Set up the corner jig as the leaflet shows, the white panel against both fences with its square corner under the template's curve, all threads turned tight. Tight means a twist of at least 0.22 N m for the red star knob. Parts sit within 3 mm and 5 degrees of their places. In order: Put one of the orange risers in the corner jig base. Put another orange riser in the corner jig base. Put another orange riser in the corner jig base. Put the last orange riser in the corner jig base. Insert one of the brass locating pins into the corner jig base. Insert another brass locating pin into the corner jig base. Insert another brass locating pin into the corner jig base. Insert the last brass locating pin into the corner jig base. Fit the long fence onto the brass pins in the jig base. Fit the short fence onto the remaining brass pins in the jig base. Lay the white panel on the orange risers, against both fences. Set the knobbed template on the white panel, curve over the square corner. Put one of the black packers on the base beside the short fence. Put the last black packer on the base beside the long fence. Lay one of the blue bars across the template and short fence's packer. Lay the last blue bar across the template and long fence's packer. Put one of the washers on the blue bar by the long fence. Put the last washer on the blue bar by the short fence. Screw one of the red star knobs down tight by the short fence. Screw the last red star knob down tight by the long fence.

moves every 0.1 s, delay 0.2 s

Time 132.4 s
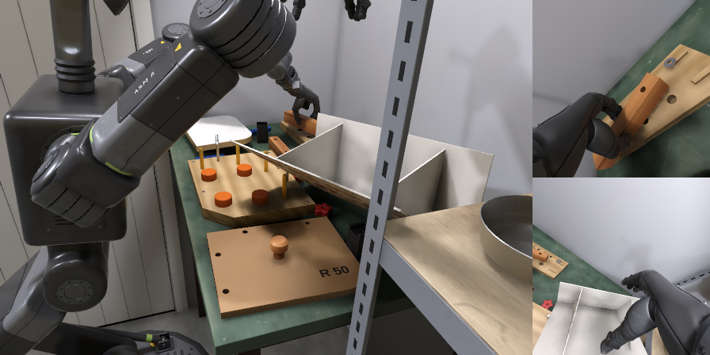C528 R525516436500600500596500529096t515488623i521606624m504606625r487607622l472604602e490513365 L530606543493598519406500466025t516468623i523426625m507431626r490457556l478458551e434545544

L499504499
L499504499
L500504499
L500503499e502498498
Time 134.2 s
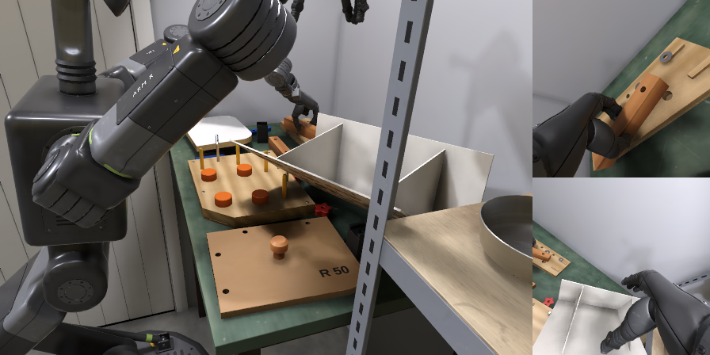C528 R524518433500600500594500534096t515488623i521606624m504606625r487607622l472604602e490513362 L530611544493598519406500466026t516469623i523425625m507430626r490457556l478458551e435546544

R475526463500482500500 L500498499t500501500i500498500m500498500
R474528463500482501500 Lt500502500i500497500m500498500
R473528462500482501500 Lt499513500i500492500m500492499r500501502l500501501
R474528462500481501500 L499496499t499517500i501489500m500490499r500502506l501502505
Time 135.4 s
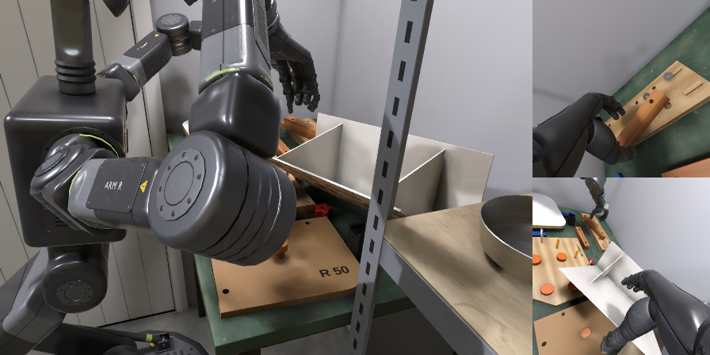C528 R501549401500600500562500578096t515488623i521606624m504606625r487607622l472604602e487543316 L526591535493598517408500462056t515488625i524417625m506417625r490459563l478461558e432539543

L480469462497495499500r500501501l500500501e495481492
L480469461497495498500
L479469461497494499500r500501501
L479468461497494499500
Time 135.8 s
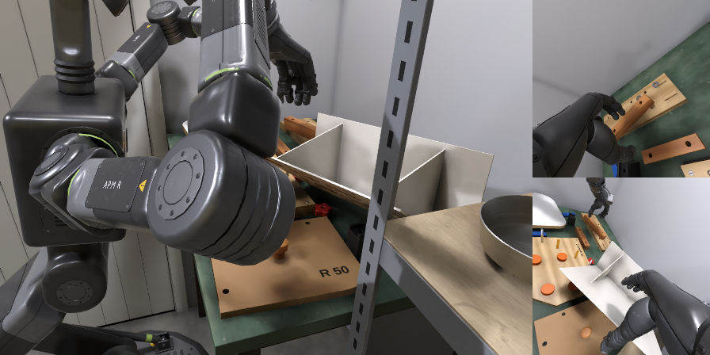C528 R501548401500600500562500578096t515488623i521606624m504606625r487607622l472604602e487543316 L518578519494599513411501454056t515488625i524417625m506417625r490459565l478461559e429531540

R499499500 L479468461497494499500
L480469462497494499500
L480469462497494499500e498477482
L479469462497495499500e497476480
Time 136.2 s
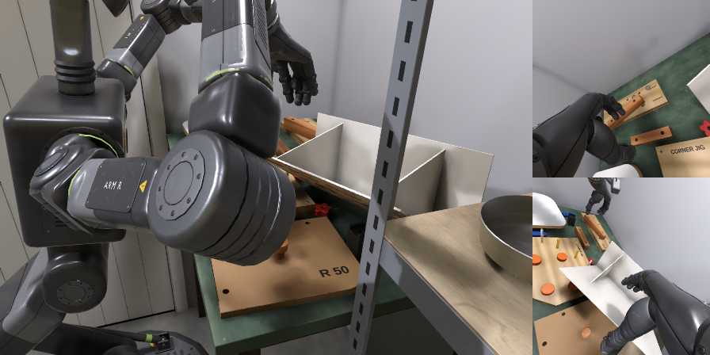C528 R501548401500600500562500578096t515488623i521606624m504606625r487607622l472604602e487543316 L509565502496600508416501446056t515488625i524417625m506417625r490460566l478461559e427523535

L479469462497495499500e498477479
L480469463497495498500
L481473466497495499500
L484479471498495499500
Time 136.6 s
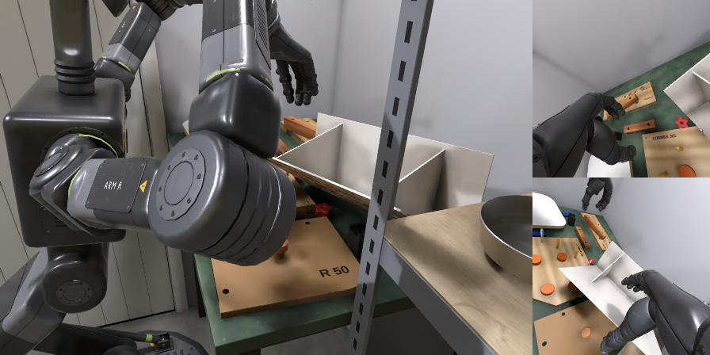C528 R501548401500600500562500578096t515488623i521606624m504606625r487607622l472604602e488543316 L500552486498600504420500440056t515488625i524417625m506417625r490460566l478461559e426513527

L489494481
L494507491499499500500
L497509497
hold
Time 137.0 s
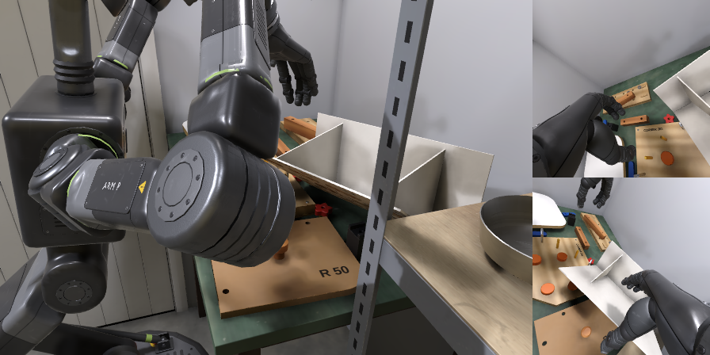C528 R501548400500600500562500578096t515488623i521606624m504606625r487607622l472604602e487543316 L494547475499600502424500435056t515488625i524417625m506417625r490460566l478461559e426507520

hold
hold
L499499501
hold
L499499502
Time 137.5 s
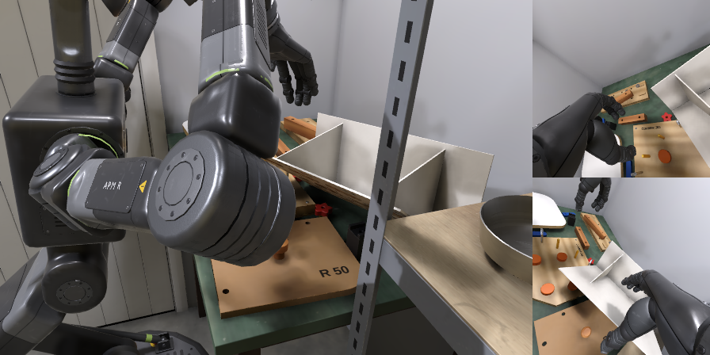C528 R501548401500600500562500578096t515488623i521606624m504606625r487607622l472604602e487543316 L494548474499600501424500435056t515488625i524417625m506417625r490460566l478461559e427507520

R498498501 L499500503
hold
hold
hold
B500499499
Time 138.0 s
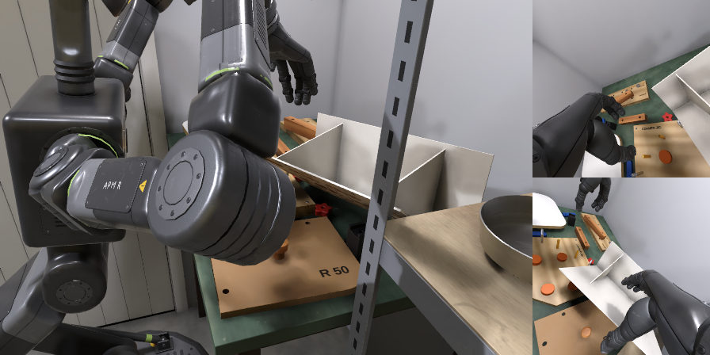C528 R501548401500600500562500578096t515488623i521606624m504606625r487607622l472604602e487543316 L494549475499600501424500435056t515488625i524417625m506417625r490460566l478461559e426508521

B499496491
B497491479
B494485466
B492479456
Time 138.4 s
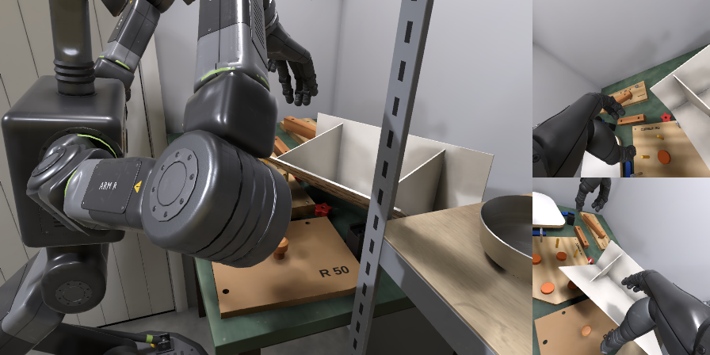C528 R500548398500600500564500577096t515488623i521606624m504606625r487607622l472604602e487543314 L495549473499600500423499437056t515488625i524417625m506417625r490460566l478461559e427508520

B490475446
B488472437
B487469430
B486467426
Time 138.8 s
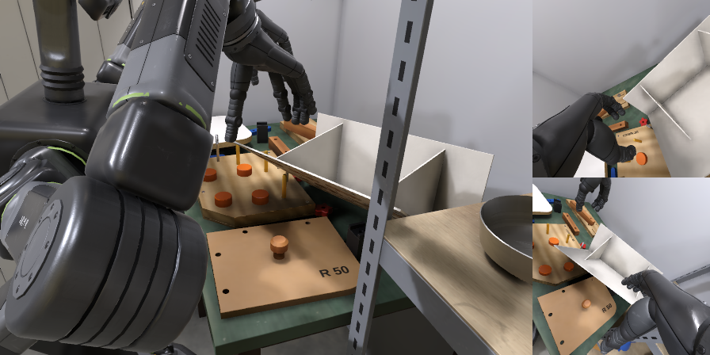C528 R495548373500600500574500567096t515488623i521606624m504606625r487607622l472604602e471543295 L501549448499600501414499449056t515488625i524417625m506417625r490460566l478461559e440507506

B486466425
B486467427
B487469430
B488471435
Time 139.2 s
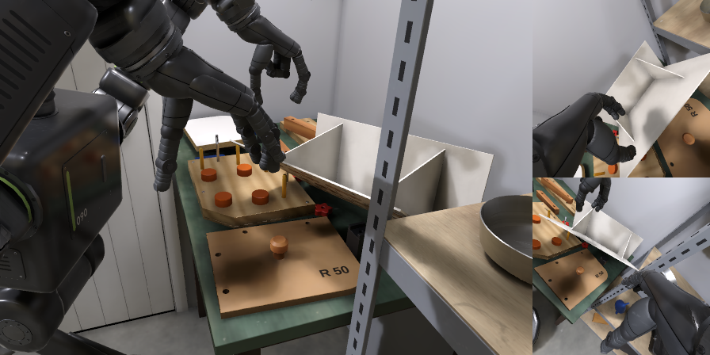C528 R481548338500600500587500549096t515488623i521606624m504606625r487607622l472604602e440543267 L503548409499600501405500469056t515488625i524417625m506417625r490460566l478461559e456508481

B489474442
B491478451
B493483461
B496488474
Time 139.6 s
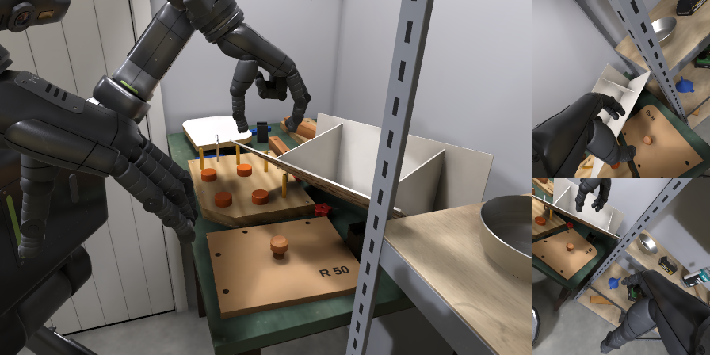C528 R462548311500600500595500531096t515488623i521606624m504606625r487607622l472604602e408542249 L497548376499600501401500488056t515488625i524417625m506417625r490460566l478461559e466508455

B498494487
hold
hold
hold
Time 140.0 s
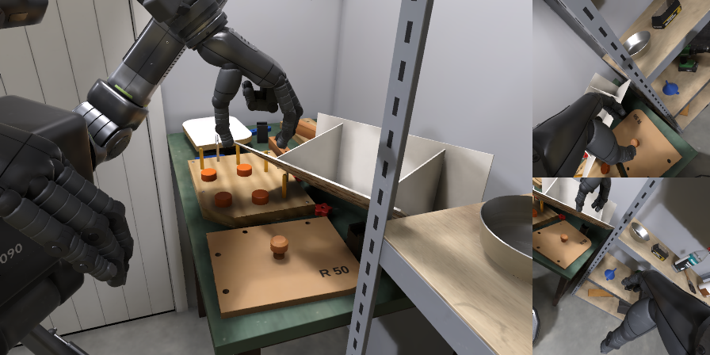C528 R454548302500600500597500524096t515488623i521606624m504606625r487607622l472604602e393542243 L494548365500600501400500495056t515488625i524417625m506417625r490460566l478461559e468508443

hold
hold
hold
hold
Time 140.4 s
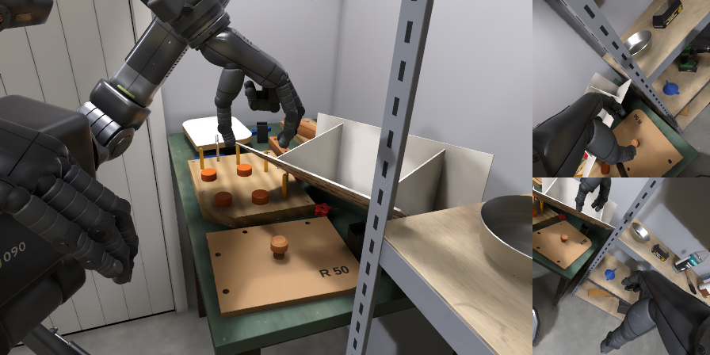C528 R454548303500600500597500525096t515488623i521606624m504606625r487607622l472604602e392543243 L494549366499600501400500495056t515488625i524417625m506417625r490460566l478461559e468508443

hold
L501503507501496496500t500498500i500504500m500503500
L503508513503491493500t500496500i500505500m500505500
L504511516504488491500i500505500m500505500
L505512517505488490500t500500499i500500501m500501500
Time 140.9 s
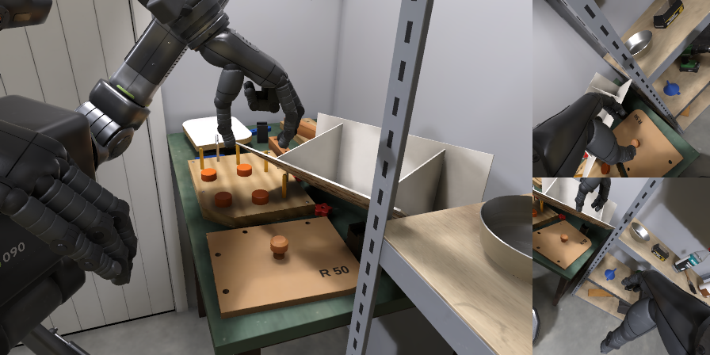C528 R454548303500600500597500525096t515488623i521606624m504606625r487607622l472604602e392543243 L495549366502600502400502493055t515488625i524418625m506418625r490460566l478461559e468507443

L505513518506487489500t500494499i500503500m500503499r500500499
L505513519505487489500t500498500i500502500m500502500r501500500
L505512518505487489500t500496500i500503499
L505513518505487489500t500501501i500500499
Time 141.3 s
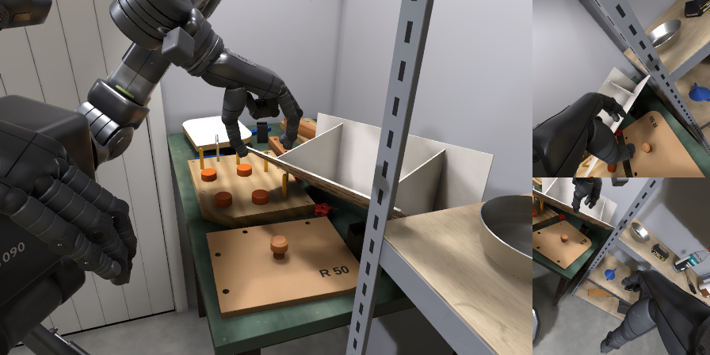C528 R454548303500600500597500525096t515488623i521606624m504606625r487607622l472604602e392543243 L497555374515598510405517475047t515484624i524422626m506422625r490460566l478461559e466505442

L506513518505487489500t500501500i500499500r499500500e497495486
L506514518505486490500t500501500r499500500
L506514518505486490500
L506514517506487489500
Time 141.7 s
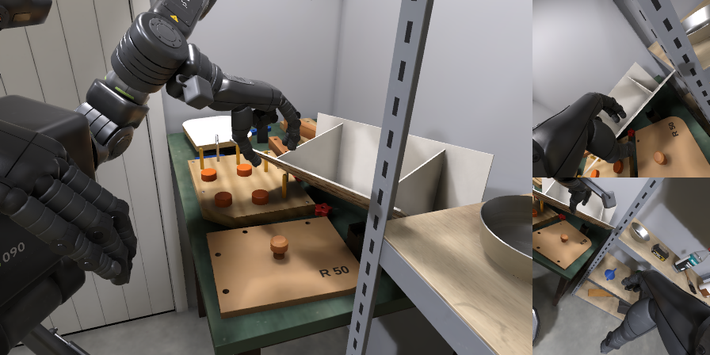C528 R454548303500600500597500525096t515488623i521606624m504606625r487607622l472604602e392543243 L501560381528594521415534460043t515483625i524424625m506424625r490460566l478461559e465504438

L509516518506489489500
L514519520505490490500
L518520519504494492500
L519520517504498495500
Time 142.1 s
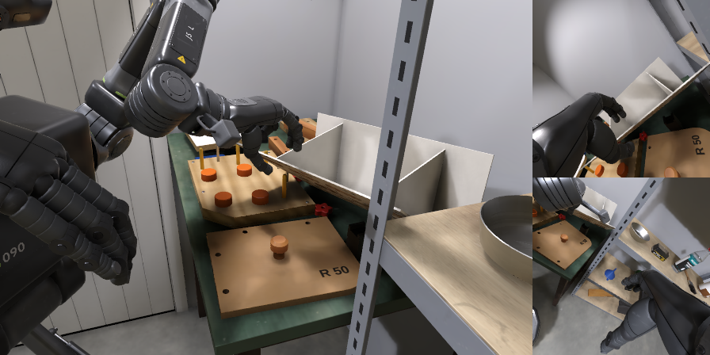C528 R454548303500600500597500525096t515488623i521606624m504606625r487607622l472604602e392543243 L504567389538586534431551448044t515483624i524423625m506424625r490460566l478461559e467504430

L516516513503499497500
L512511510502499497500
L506505505e502501497
hold
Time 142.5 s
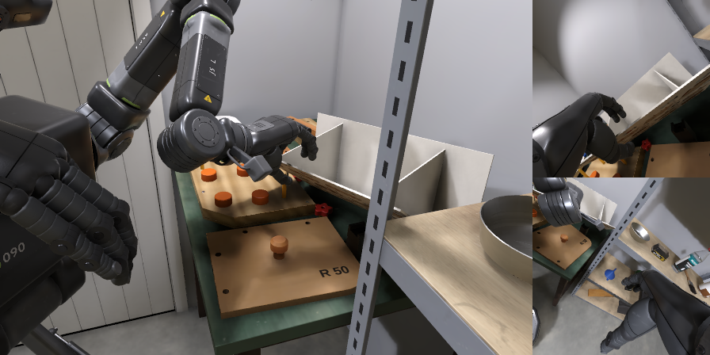C528 R455548303500600500597500525096t515488623i521606624m504606625r487607622l472604602e392543243 L512575396542581541439559447044t515483624i524423625m506424625r490460566l478461559e472508428

hold
hold
hold
hold
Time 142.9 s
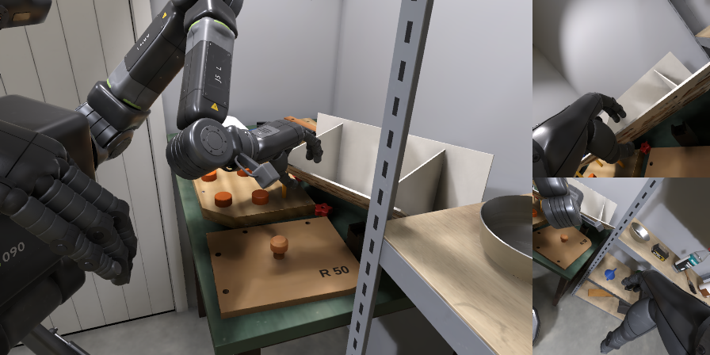C528 R454548303500600500597500525096t515488623i521606624m504606625r487607622l472604602e392543243 L514576397544579542440561448044t515483624i524423625m506424625r490460566l478461559e473509427

Lt500494500i500505500m500505500
L499498502t500489500i500511500m500511500
Lt500488500i500512500m500512500
Lt500495500i500506500m500504500
L500499501t500493498i500503499m500503499r500500499
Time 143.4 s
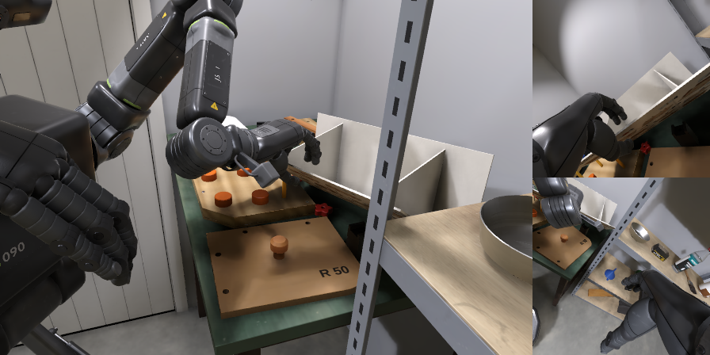C528 R454548303500600500597500525096t515488623i521606624m504606625r487607622l472604602e392543243 L514576397544579542440561448029t515475625i524431625m506432625r490460566l478461559e473508427

L502498502500501502500t500499500i500502500m500502500r500499500
L503497503500502503500t500499500i500501500m500501500r500499500
L503496504t501491498i499505499m500505499r500500499l501500499
L502496504500501502500t500499500i500501500m500502500r500501500l501500500
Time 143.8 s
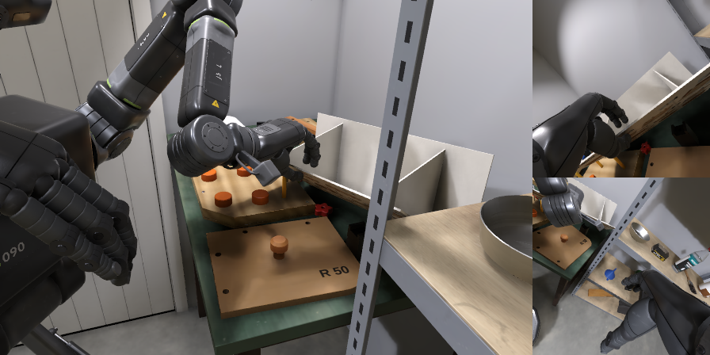C528 R454548303500600500597500525096t515488623i521606624m504606625r487607622l472604602e392543243 L515576397543580542439560448018t515469624i524436625m506436625r490460566l478461559e472508428

L503496504500501503500t500496499i500502500m500502499
L503496503500502503500t501490497i499505499m500505498r500499498l500500498
L503496504500502502500t501483494i499509497m500508497r500500497
L502495504500501502500t501487496i499507498m500506498r500500497l501500497
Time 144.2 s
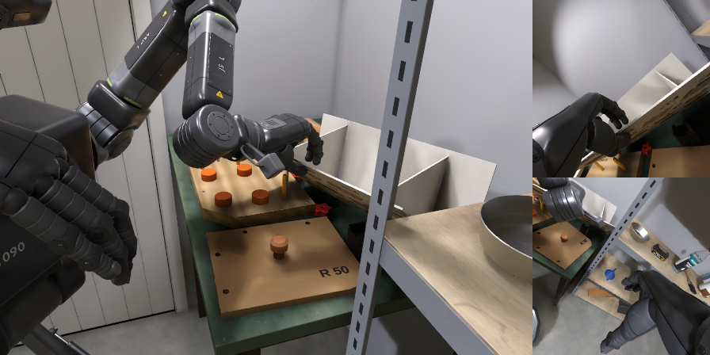C528 R454548303500600500597500525096t515488623i521606624m504606625r487607622l472604602e392543243 L516574399540582541435557450012t516466623i523439625m506439624r490460566l479461559e472508432

L502496503500501502500t499510504i501496502m500496503r500500502l500500502
L503496503499501502500t498513504i501494502m500495503r500500502l500500502
L503496504499501503500t498513504i501494502m500494503r500500502
L503495504500501503500t499504501i500498500m500498500r500500501l500500501
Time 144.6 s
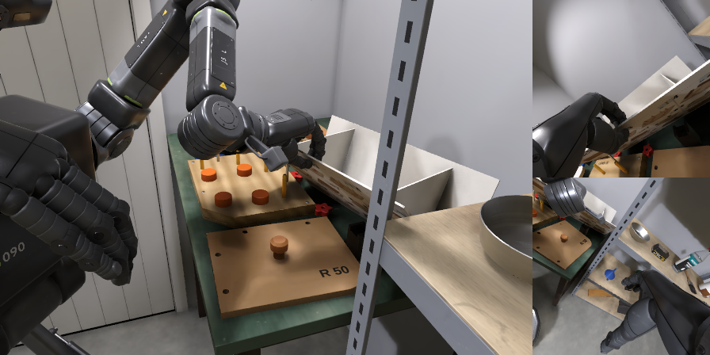C528 R454548303500600500597500525096t515488623i521606624m504606625r487607622l472604602e392543243 L518573399538583541433555451006t516462623i523441625m506441625r490460564l479461558e471508435

L503495503500502502500t500499499i500501499m500500499
L503496503500502502500i500501500m500501499
L502496503500501502500i500501500
L501496503500501502500t501498500
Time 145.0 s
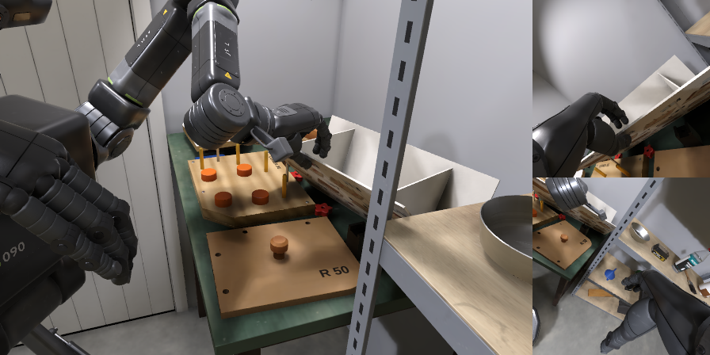C528 R454548303500600500597500525096t515488623i521606624m504606625r487607622l472604602e392543243 L519571401536585539429552452016t515469625i524438625m506438625r490460566l478461559e470508438

hold
L500499501
Lt500498500
hold
